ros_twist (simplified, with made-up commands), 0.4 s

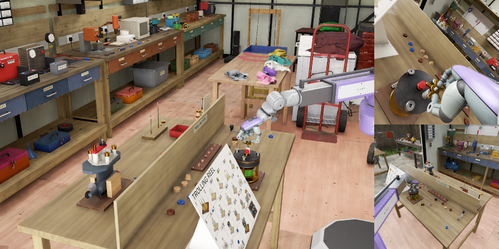R 617 464 166, 0 0 -100, 95 31 0, 2, tips 18 31 104, 18 64 105, 7 33 70, -8 28 64, -17 31 56. Base. Camera 278 2129 907, 33 -87 -36, -93 -36 0

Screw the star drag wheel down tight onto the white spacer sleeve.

twist: {linear: {x: 0.000, y: 0.000, z: -0.019}, angular: {x: 0.00, y: 0.00, z: 0.00}}
gripper: {position: 0.001}
thumb: {thumb_x: -0.003, thumb_y: -0.020, thumb_z: 0.009}
index: {index_x: -0.003, index_y: 0.015, index_z: 0.006}
middle: {middle_x: 0.000, middle_y: 0.000, middle_z: 0.000}
ring: {ring_x: 0.000, ring_y: 0.000, ring_z: 0.002}
little: {little_x: -0.001, little_y: 0.000, little_z: -0.003}
cmd_vel: {linear: {x: 0.000, y: 0.000}, angular: {z: 0.000}}
